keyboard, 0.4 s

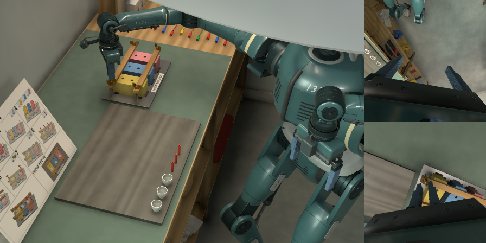R -211 1222 1621, 0 100 0, -35 0 94, 16. L 350 991 954, 0 100 0, 57 0 -82, 110. Base. Camera 1336, 2 66 75, 100 -4 0

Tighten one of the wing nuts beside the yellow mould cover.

R> f15
